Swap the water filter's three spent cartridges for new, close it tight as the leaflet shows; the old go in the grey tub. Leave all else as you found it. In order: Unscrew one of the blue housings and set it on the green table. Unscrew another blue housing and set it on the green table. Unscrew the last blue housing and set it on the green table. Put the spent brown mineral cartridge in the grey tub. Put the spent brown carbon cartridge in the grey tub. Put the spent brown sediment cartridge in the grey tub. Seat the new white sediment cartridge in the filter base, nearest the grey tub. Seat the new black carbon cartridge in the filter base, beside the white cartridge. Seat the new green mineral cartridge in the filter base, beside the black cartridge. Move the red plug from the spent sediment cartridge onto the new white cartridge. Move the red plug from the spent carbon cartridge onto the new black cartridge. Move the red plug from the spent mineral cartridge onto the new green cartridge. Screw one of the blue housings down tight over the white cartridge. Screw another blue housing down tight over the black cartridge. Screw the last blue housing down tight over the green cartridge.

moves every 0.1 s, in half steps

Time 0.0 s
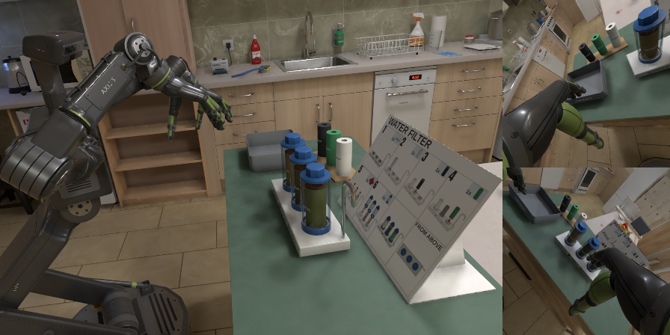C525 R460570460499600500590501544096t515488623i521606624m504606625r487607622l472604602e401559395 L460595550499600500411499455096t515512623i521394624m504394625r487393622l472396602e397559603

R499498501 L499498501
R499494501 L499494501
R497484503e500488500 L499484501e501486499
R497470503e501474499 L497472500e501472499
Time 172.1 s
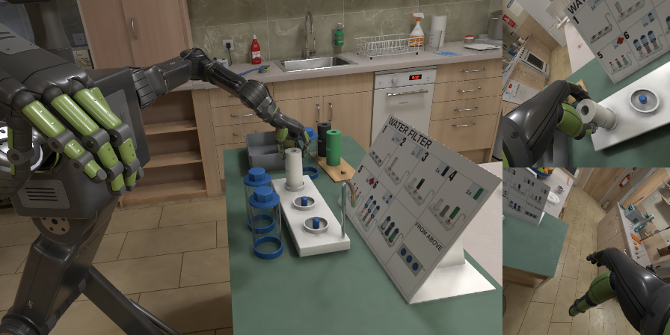C525 R455534327499600501598501481096t515488623i521606624m504606625r487607622l472604602e369524311 L522613510500600501401500483043t515483624i524425625m507424625r490457556l478458551e448547562

Lt501491499i499505500m500505499
Lt500501500i500499500m500499500
Lt500503500i500497500m500497500
Lt500504500i500495500m500495500
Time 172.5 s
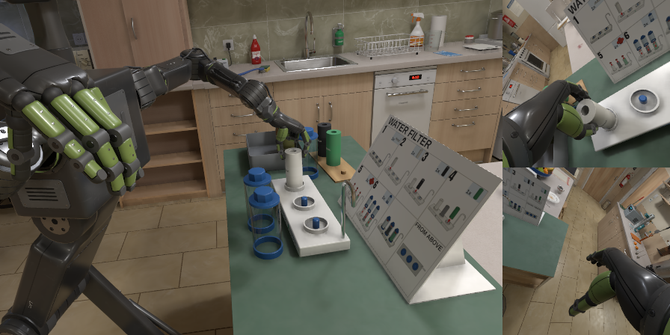C525 R455534327499600501598501480096t515488623i521606624m504606625r487607622l472604602e369524311 L522613510500600501401500483048t516485624i524423626m506422626r490457556l478458551e448547562

L500496500t500514499i500486499m500486499r500501502l500501501
L500484500t499512500i500488500m500488500r500502506l501502505
L499466501t499507500i500492500m500493500r500502504l500501504
L501440507499498501500m500499500r500503504l500501503
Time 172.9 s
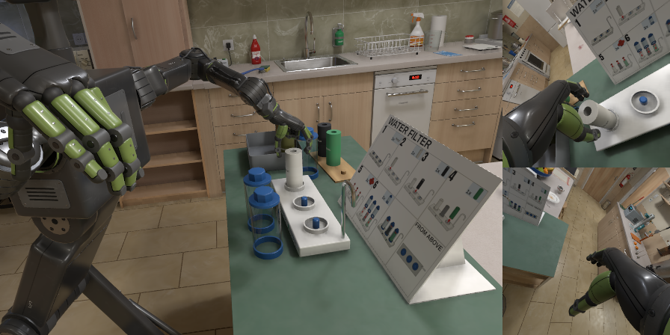C525 R455534328499600501598501481096t515488623i521606624m504606625r487607622l472604602e369524311 L522609510500600500401500483072t515497624i524410625m506410626r490459560l478460555e447547562

L510422521i499501500r500502504l501502503
L529438556500494500500
L544466589500488500500l501501503
L553488606500484500500r500500502
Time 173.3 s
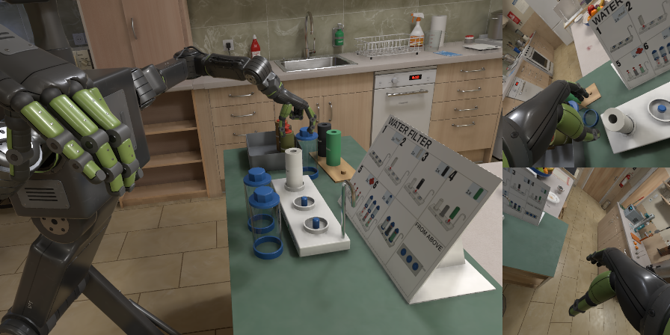C525 R455534327499600501598501480096t515488623i521606624m504606625r487607622l472604602e369524311 L528597521500600500403500478071t515496624i523411625m506411625r490461564l479462558e443547564

L554498610500484500500r500499501
L556498609500484500500r500499501l500499501
L556498609501482499500r500499501
L554498607501482499500e523488489
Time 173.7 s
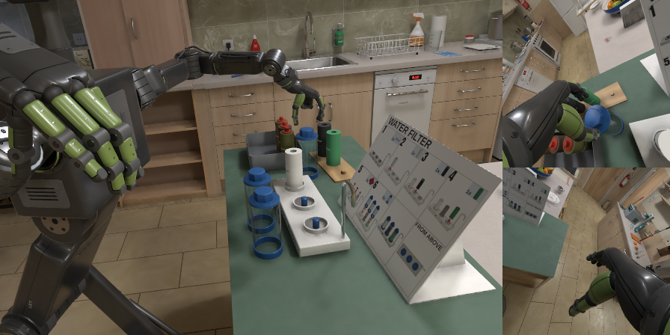C525 R455534328499600501598501480096t515488623i521606624m504606625r487607622l472604602e369524311 L540597545499600500406499465071t515496624i523411625m506411625r490460565l479461559e445546563

L554498607500484497500e534482486
L556496609500484497500
L554498607501484499500
L551500599503484500500
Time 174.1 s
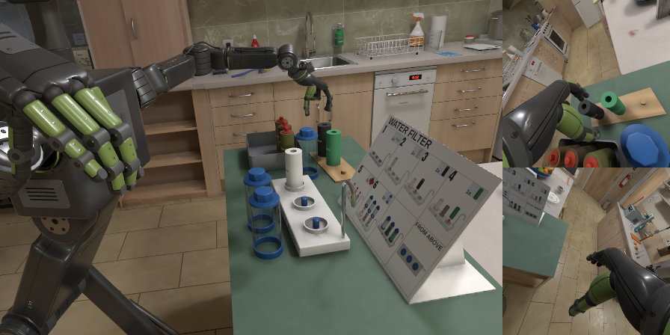C525 R455534328499600501598501481096t515488623i521606624m504606625r487607622l472604602e369524311 L550597566500600499410499456071t515496624i523411625m506411625r490460566l479461559e453543559

L546500585501486499500
L530508555501492499500
L514518525501496499500
L504512507
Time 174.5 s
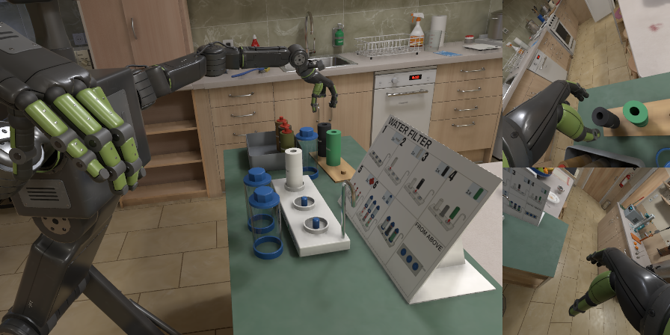C525 R455534328499600501598501481096t515488623i521606624m504606625r487607622l472604602e369524311 L559599582500600499414499448071t515496624i523411625m506411625r490460566l479461559e464544553

hold
hold
hold
L497510500
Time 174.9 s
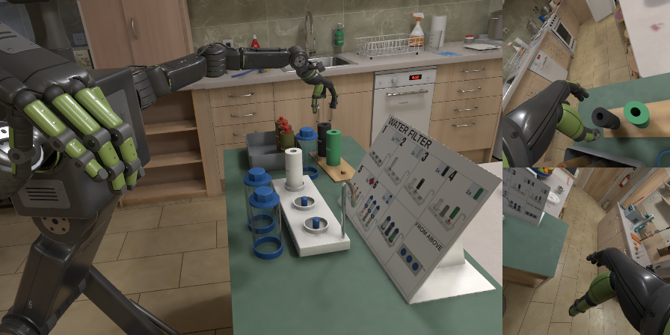C525 R455534328499600501598501481096t515488623i521606624m504606625r487607622l472604602e369524311 L559600582500600499414500448071t515496624i523411625m506411625r490460566l479461559e464544553

L497526500t501495500i500502500m500503500r500500499
L499544501503500500500t501500500i501500500m500501500r499500500
L499558501t500495500i500503500m500503500
L499560501t500501500i501500500m500499500r500500501
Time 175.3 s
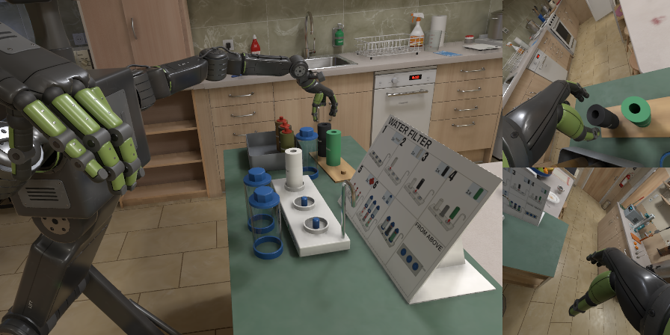C525 R455534328499600501598501480096t515488623i521606624m504606625r487607622l472604602e369524311 L559609583500600500414500448067t515494624i524412625m506412625r490460566l479461559e465547552

L497552500i499500500
L497540500i500499500
L499526499e508506494
L499512499
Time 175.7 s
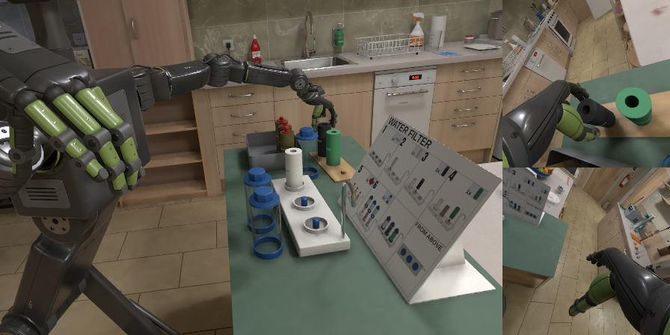C525 R455534328499600501598501481096t515488623i521606624m504606625r487607622l472604602e369524311 L558619583500600500414500448068t515494624i523412625m506412625r490460566l479461559e466551551

hold
hold
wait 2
Lt500495500i500505500m500505500
hold
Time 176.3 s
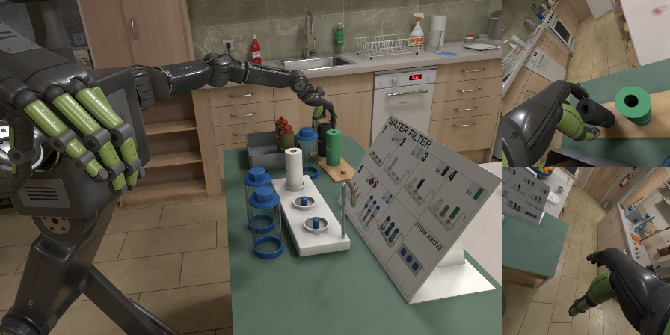C525 R455534328499600501598501481096t515488623i521606624m504606625r487607622l472604602e369524311 L558620583500600500414500448064t515493624i524414625m506414625r490460566l479461559e467551551

L499498499500498500500i500505500m500505500
Lt500496500i500505500m500505500
L499496499t500496500i500505500m500505500
Lt500496500i500505500m500505500
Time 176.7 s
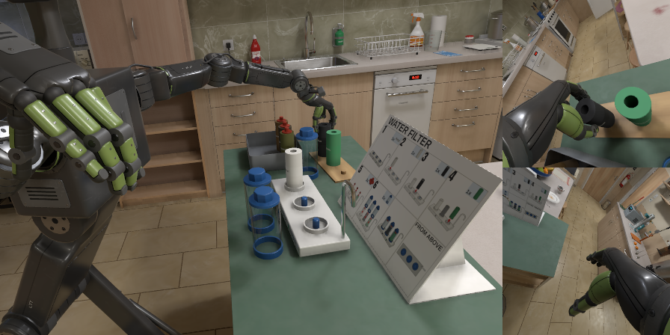C525 R455534328499600501598501481096t515488623i521606624m504606625r487607622l472604602e369524311 L559620583500600500415500448052t515488624i524420625m506420625r490460566l479461559e467551551

Lt500496500i500505500m500505500
Lt500496500i500505500m500505500
Lt500496500i500505500m500505500
L497496500500498500500t500495499i500502499m500502499
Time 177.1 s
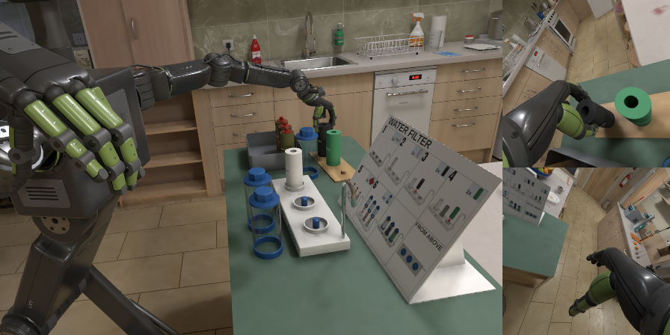C525 R455534328499600501598501480096t515488623i521606624m504606625r487607622l472604602e369524311 L559620583500600500415500447047t515486625i524424626m506424626r490460566l479461559e467551551

Lt501484498i499507499m500506498r500500497l500500498
L499498499t502473494i499512497m500511496
Lt502471493i499514497m499513496r500500497l501500497
Lt502471493i498516497m499515496r500500497
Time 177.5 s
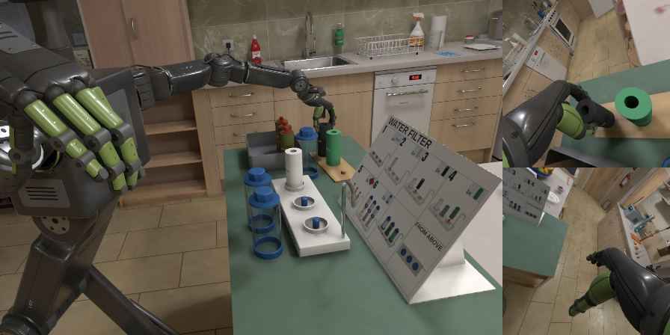C525 R455534328499600501598501480096t515488623i521606624m504606625r487607622l472604602e369524311 L559620583500600500415500447044t515483624i524424625m506424625r490460563l479461557e467551551

Li498516497r500500497l501499497
Lr500500497
Lt503471493r500500497l500500498
Lr500500497l500500498
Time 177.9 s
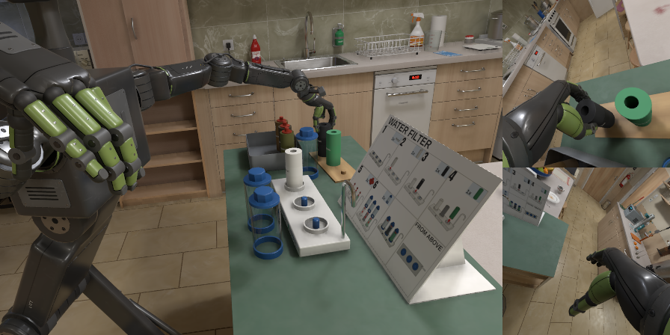C525 R455534328499600501598501480096t515488623i521606624m504606625r487607622l472604602e369524311 L559620583500600500415500447044t515483624i524425625m506425625r490460560l479460554e467551550

L497490500
L497476500
L499456499r499499498l500499498
L499438499
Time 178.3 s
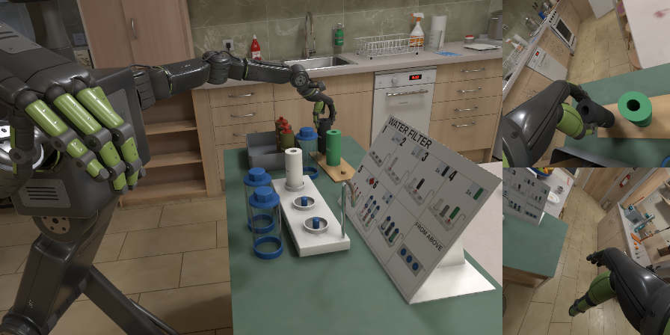C525 R455534328499600501598501481096t515488623i521606624m504606625r487607622l472604602e369524311 L559614583500600500415500447044t515484624i524425625m506425625r490460557l479460552e466549551

L496416499
L496396499r500498499l500499499
L497382500e493462501
L497378497e499458496
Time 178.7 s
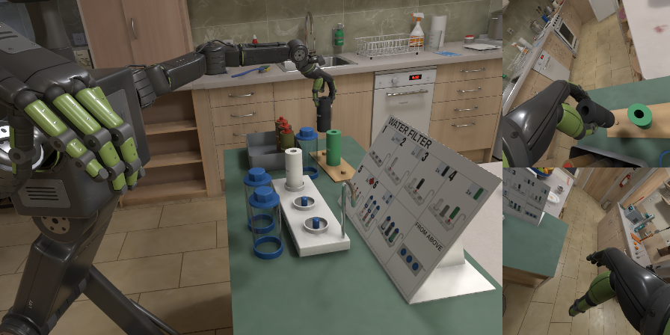C525 R455534328499600501598501480096t515488623i521606624m504606625r487607622l472604602e369524311 L559591583500600500415500447044t515484624i524425625m506425625r490458556l478458551e463542553

L494384483500504500500e492460497
L486398460500508500500e482468507
L474426432500512500500e466484520
L467462405500516500500e458496526
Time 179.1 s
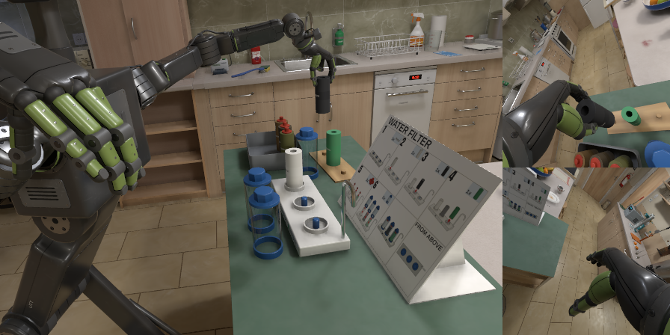C525 R455534328499600501598501480096t515488623i521606624m504606625r487607622l472604602e369524311 L555572572501600500412501453044t515484624i524425625m506425625r490458556l478458551e459535555

L461490391500518500500
L460498384500520500500
L461498383500522500500
L461500383499522501500
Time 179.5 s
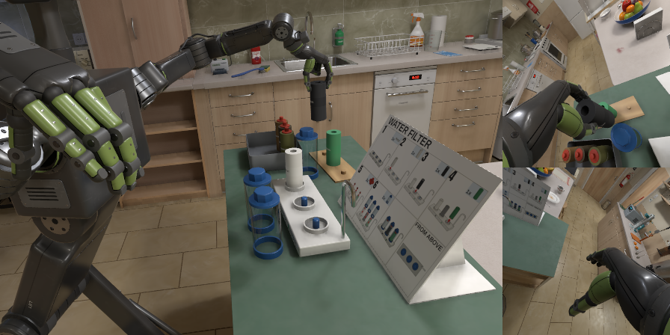C525 R455534328499600501598501481096t515488623i521606624m504606625r487607622l472604602e369524311 L547572548501600501406502467044t515484624i524425625m506425625r490458556l478458551e451538559

L461500383499522501500
L463500384499520501500e501494499
L463502384499520501500e504486496
L461500383499522501500
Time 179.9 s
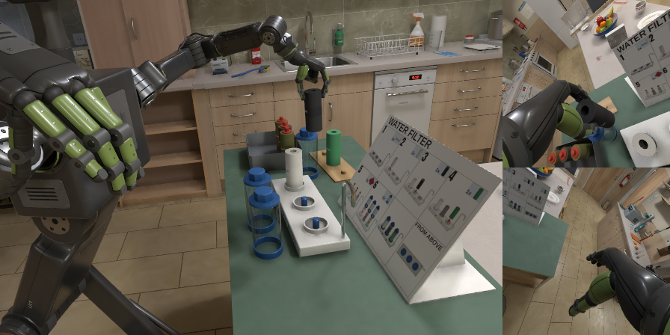C525 R455534328499600501598501480096t515488623i521606624m504606625r487607622l472604602e369524311 L539572523501600501402501481044t515484624i524425625m506425625r490458556l478458551e451537560

L460500384499522501500
L461498386499520501500
L463498387499520501500
L463500387499520501500e534472474
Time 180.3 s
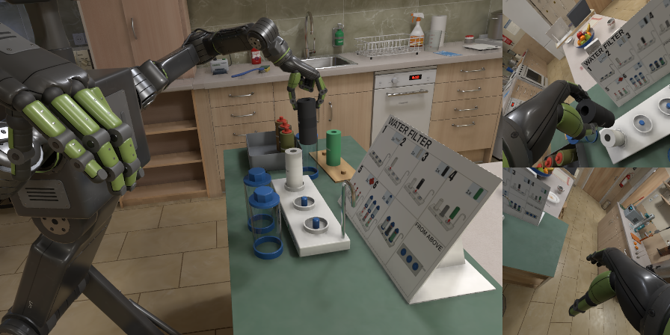C525 R455534328499600501598501480096t515488623i521606624m504606625r487607622l472604602e369524311 L531572497501600500400501497044t515484624i524425625m506425625r490458556l478458551e456534556

L464516397499520501500e534474472
L470540414500516500500e532488476
L480566441500510500500e528504483
L490582473499506501500e518520493
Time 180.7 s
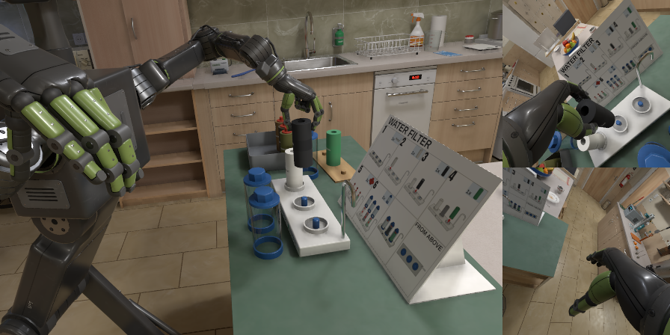C525 R455534327499600501598501480096t515488623i521606624m504606625r487607622l472604602e369524311 L526583481501600501400501507044t515484624i524425625m506425625r490458556l478458551e463531551

L497590494e511528500
L500590503e511526497
L499574501
L497550500
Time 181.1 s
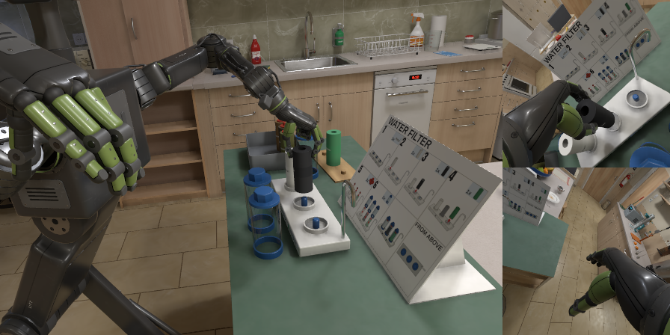C525 R455534328499600501598501481096t515488623i521606624m504606625r487607622l472604602e369524311 L526601480500600500400500508044t515484624i524425625m506425625r490458556l478458551e466536550

L499526501
hold
hold
hold
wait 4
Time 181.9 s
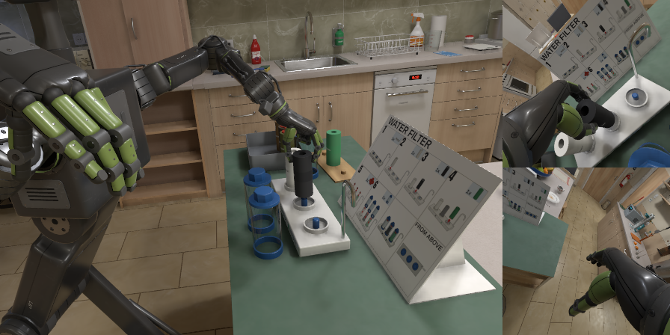C525 R455534327499600501598501480096t515488623i521606624m504606625r487607622l472604602e369524311 L526603480500600500400500508044t515484624i524425625m506425625r490458556l478458551e467538550

L500500503
L500502503
L497506503
L497508503
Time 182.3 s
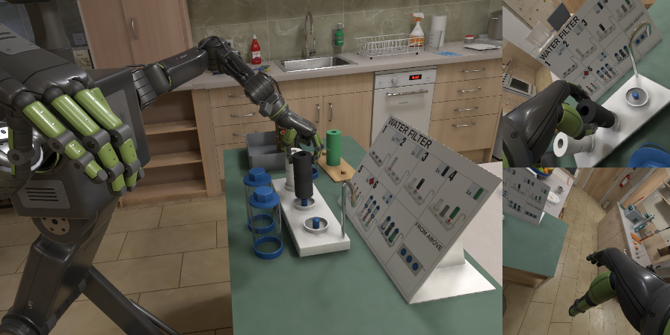C525 R455534327499600501598501480096t515488623i521606624m504606625r487607622l472604602e369524311 L526605481500600500400500508044t515484624i524425625m506425625r490458556l478458551e466538550

L499508501
L499508501
L499508501
L499510501
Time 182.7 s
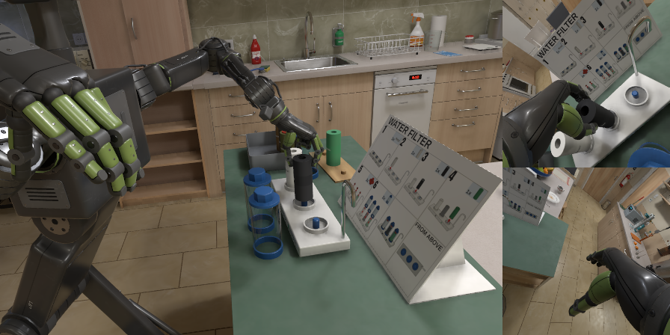C525 R455534327499600501598501480096t515488623i521606624m504606625r487607622l472604602e369524311 L526607481500600500400500508044t515484624i524425625m506425625r490458556l478458551e467539550

L500508500
L499508499
L497510500
L499510501
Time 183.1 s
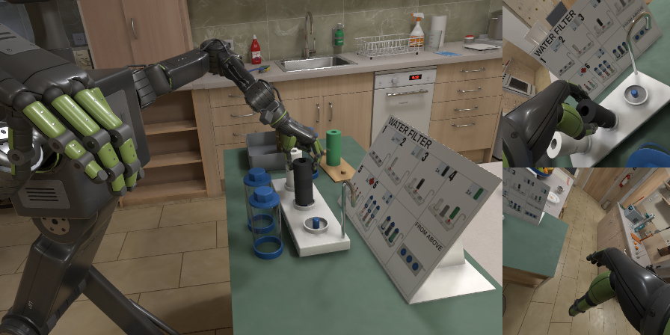C525 R455534327499600501598501480096t515488623i521606624m504606625r487607622l472604602e369524311 L526610481500600500400500508044t515484624i524425625m506425625r490458556l478458551e467540549

L499508501
L499508501
L499508501
L499508501
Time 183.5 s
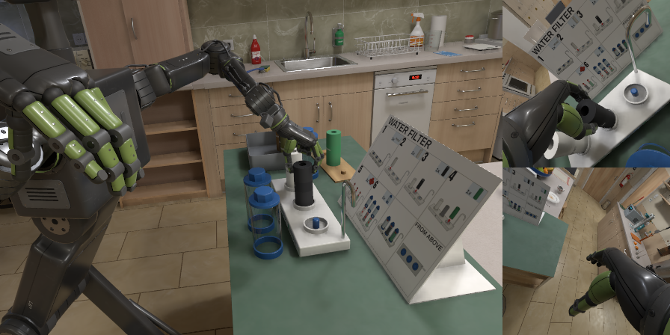C525 R455534327499600501598501481096t515488623i521606624m504606625r487607622l472604602e369524311 L526612481500600500400500508044t515484624i524425625m506425625r490458556l478458551e468541549

L499510501
L499510501
L497508500
L497512500
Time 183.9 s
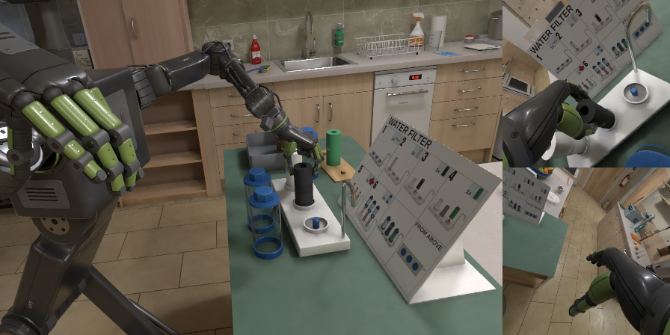C525 R455534327499600501598501480096t515488623i521606624m504606625r487607622l472604602e369524311 L526613481501600500400501508043t515483624i524425625m506425625r490458556l478458551e468541549

L499498501
hold
hold
hold
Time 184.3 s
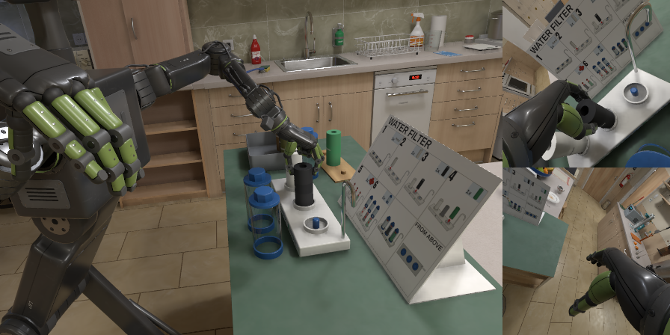C525 R455534327499600501598501481096t515488623i521606624m504606625r487607622l472604602e369524311 L526613481500600500400500508043t515484624i524425625m506425625r490458556l478458551e468542549

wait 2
Lt501485498i499508499m501507499
Lt499500500i500501500m500501500
Lt500502500i500498500m500498500
Lt500504500i500496500m499496500
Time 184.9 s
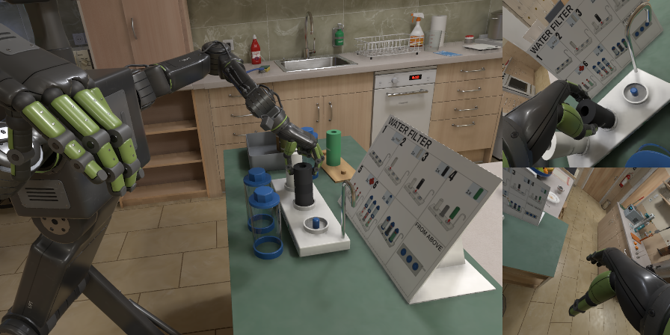C525 R455534327499600501598501480096t515488623i521606624m504606625r487607622l472604602e369524311 L526613481500600500400500508046t514485625i524424625m506424626r490458556l478458551e468541549

L497498500500498500500t501509500i500489500m500490500r500501502l500501501
L497496500t501512500i500486500m500485500r500503503l501502505
L499486501t500508500i500491500m501490500r500502506l500501504
L500470503r500501504l501502504
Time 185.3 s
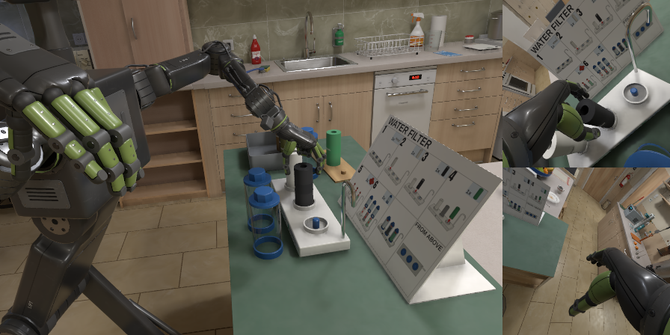C525 R455534327499600501598501481096t515488623i521606624m504606625r487607622l472604602e369524311 L526612481500600500400500507071t515496625i524410626m506410626r490460559l479460554e468541549

L500442506r500500503l500501504
L504424516t500499500r500500502l501501504
L520434548499492499500r500500502
L536458580500486500500r500500502e462498527
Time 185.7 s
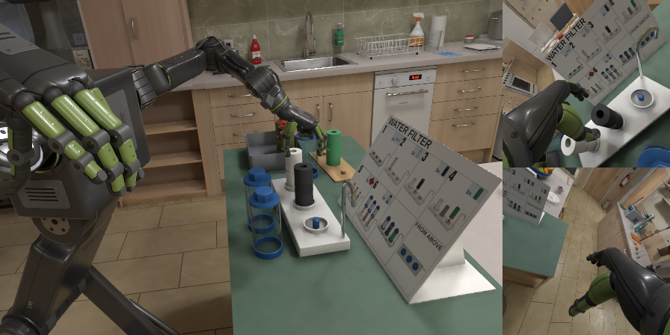C525 R455534327499600501598501480096t515488623i521606624m504606625r487607622l472604602e369524311 L528599486501600500400501504071t515496625i524410625m506410626r490460563l479461558e463539553

L546480599500482500500r500500502l500500501e465504524
L549494604500482500500r500500502e469508520
L547500606500482500500
L549498604500480500500
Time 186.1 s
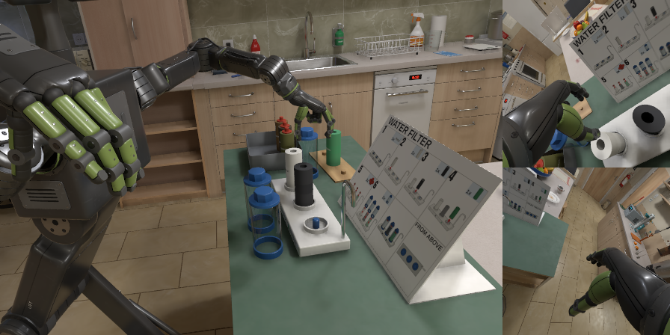C525 R455534328499600501598501481096t515488623i521606624m504606625r487607622l472604602e369524311 L537597505500600500400500493071t515496625i524410625m506410626r490460565l479461559e456540557

L549498604501480499500
L549498604501480499500
L549498604501480499500e500498500
L549498604501482499500e513492493
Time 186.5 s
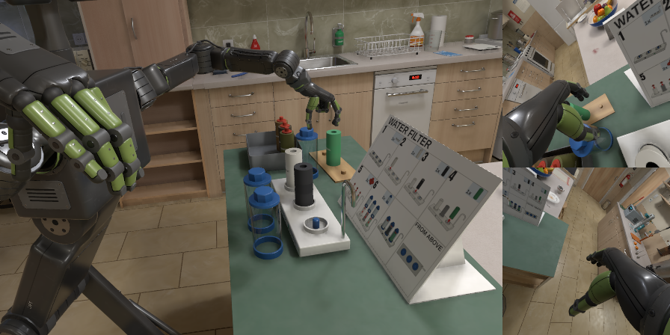C525 R455534328499600501598501481096t515488623i521606624m504606625r487607622l472604602e369524311 L549597531500600500403500476071t515496625i524411625m506410626r490460566l479461559e455541558

L549498604500482500500
L547498603499480499500
L543498593501482499500
L537500579501486499500
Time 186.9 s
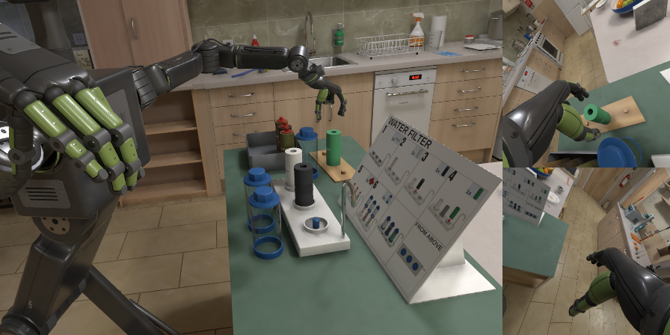C525 R455534328499600501598501481096t515488623i521606624m504606625r487607622l472604602e369524311 L559597554500600499407500463071t515496625i524410625m506410626r490460566l479461559e461541555

L523510551501490499500
L510516521
L503510506
hold
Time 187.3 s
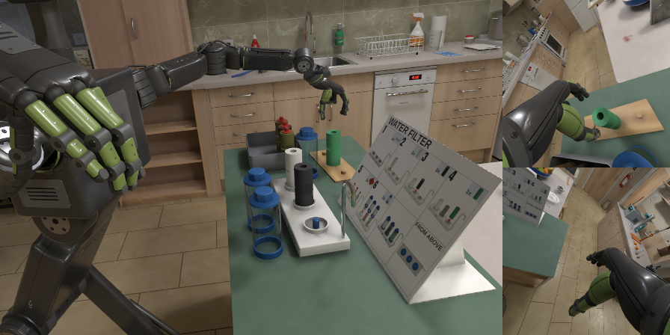C525 R455534328499600501598501481096t515488623i521606624m504606625r487607622l472604602e369524311 L563600561500600500409500459070t515496625i524411625m506410626r490460566l479461559e464542552

hold
hold
hold
L497498497
hold
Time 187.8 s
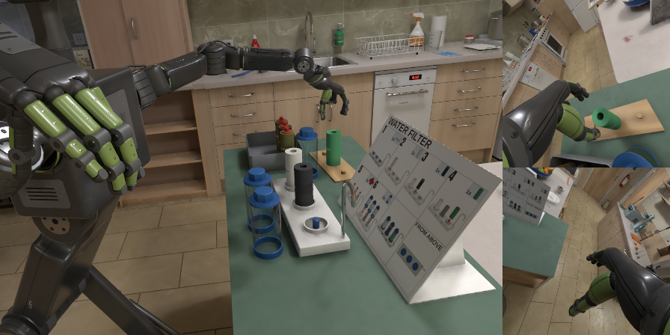C525 R455534328499600501598501480096t515488623i521606624m504606625r487607622l472604602e369524311 L563600561500600500409500459070t515496625i524411625m506410626r490460566l479461559e464542552

hold
hold
L499508499t500498500i500501500m500502500
L497524500t500493500i500504500m500504499r500499499l500499499
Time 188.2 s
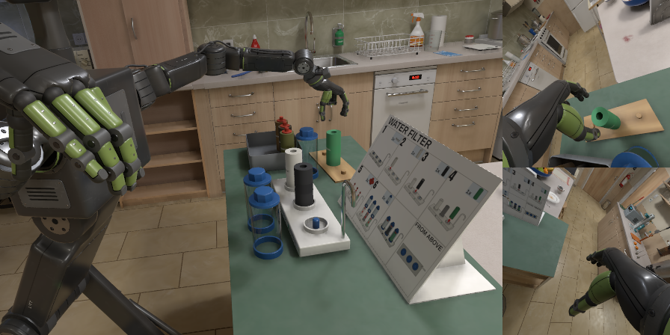C525 R455534328499600501598501480096t515488623i521606624m504606625r487607622l472604602e369524311 L563602560500600500409500459069t515495625i524411625m506411625r490460566l479461559e464542552

L499544501t500497500i500501500m500502500r500499500l500499500
L499560501t500501500m500499500r500500501e508514494
L499560501m500499500l500500501e510512493
L499552501m500499500
